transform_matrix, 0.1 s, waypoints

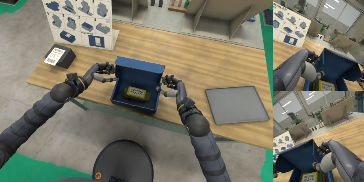R 517 -95 1025, 28 84 -47, 95 -32 0, 36, tips 15 22 124, 21 76 123, 4 71 125, -12 71 122, -27 72 110. L 508 126 1025, 34 -82 -46, -92 -38 -1, 36, tips 15 -22 124, 20 -76 123, 4 -71 125, -12 -70 122, -27 -73 110. Base. Camera 254 -60 1527, 37 11 -92, 28 -96 -1
right matrix: 0.147 0.949 0.280 0.517 0.447 -0.316 0.836 -0.095 0.882 0.002 -0.471 1.025; gripper: 0.036; thumb: 0.015 0.022 0.124; index: 0.021 0.076 0.123; middle: 0.004 0.071 0.125; ring: -0.012 0.071 0.122; little: -0.027 0.072 0.110
left matrix: 0.170 -0.925 0.340 0.508 -0.431 -0.380 -0.818 0.126 0.886 -0.008 -0.464 1.025; gripper: 0.036; thumb: 0.015 -0.022 0.124; index: 0.020 -0.076 0.123; middle: 0.004 -0.071 0.125; ring: -0.012 -0.070 0.122; little: -0.027 -0.073 0.110
base: 0.000 0.000 0.000

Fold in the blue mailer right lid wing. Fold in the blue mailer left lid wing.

right matrix: 0.112 0.971 0.213 0.516 0.458 -0.240 0.856 -0.094 0.882 0.002 -0.471 1.025; gripper: 0.041; thumb: 0.015 0.019 0.124; index: 0.019 0.080 0.123; middle: 0.004 0.075 0.125; ring: -0.012 0.075 0.122; little: -0.028 0.077 0.109
left matrix: 0.141 -0.954 0.264 0.507 -0.446 -0.300 -0.843 0.125 0.884 0.001 -0.468 1.024; gripper: 0.042; thumb: 0.015 -0.019 0.124; index: 0.019 -0.081 0.124; middle: 0.004 -0.075 0.125; ring: -0.012 -0.076 0.122; little: -0.028 -0.077 0.110
